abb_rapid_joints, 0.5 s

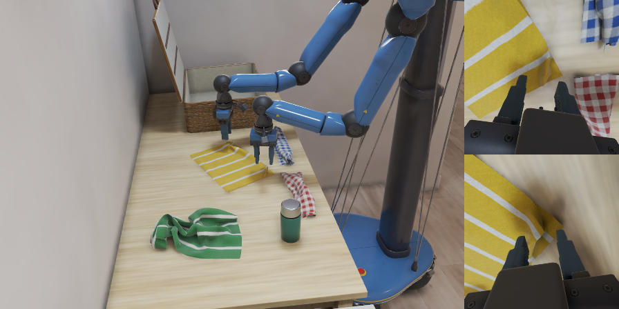R joints -7 31 66 0 -97 25, 614 -147 66, 0 0 -100, -30 -95 0, 42. L joints -18 12 94 0 -106 -89, 488 83 62, 0 0 -100, -96 29 0, 42. Torso joints 716. Base. Camera 682 1451 926, -5 -86 -52, -99 9 -6
T_ROB_R: MoveAbsJ [-7.4,30.9,66.1,-0.1,-96.8,24.7], vmax, fine, tool0;
T_ROB_R: g_MoveTo 41.8;
T_ROB_L: MoveAbsJ [-18.0,12.4,93.5,0.1,-106.1,-88.9], vmax, fine, tool0;
T_ROB_L: g_MoveTo 42.0;
Set_torso [716.0];
Set_base [0.0,0.0,0.0];

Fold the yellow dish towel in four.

T_ROB_R: MoveAbsJ [-8.5,29.8,68.4,-0.1,-98.1,23.3], vmax, fine, tool0;
T_ROB_R: g_MoveTo 44.8;
T_ROB_L: MoveAbsJ [-16.4,13.9,91.9,0.1,-106.0,-94.2], vmax, fine, tool0;
T_ROB_L: g_MoveTo 45.0;
Set_base [0.1,0.0,0.0];
